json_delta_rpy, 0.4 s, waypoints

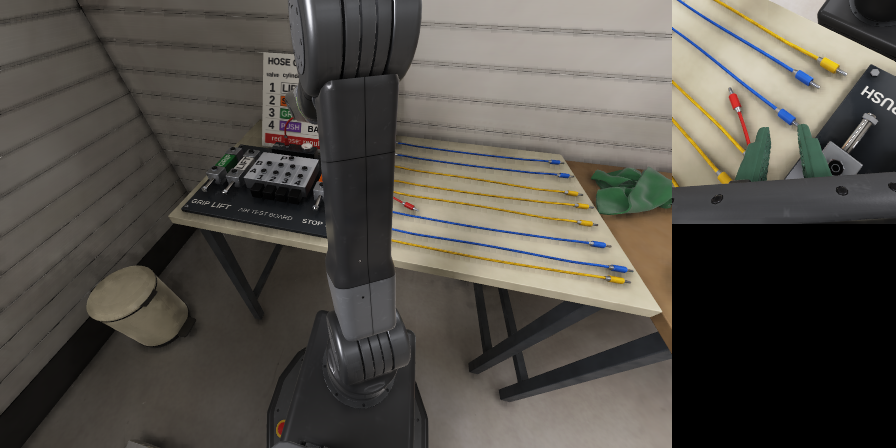R 440 63 101, -25 -50 -83, -66 72 -23, 26. Base. Head 13 48. Camera -92 19 506, 65 15 -74, 23 -97 0

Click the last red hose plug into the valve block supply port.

{"arm": {"position": {"x": 35.2, "y": -75.6, "z": -26.1}, "rotation": {"roll": -2.5, "pitch": 18.6, "yaw": 15.0}}, "base": {"forward": -0.2, "left": -0.1, "turn_left": 0.0}}
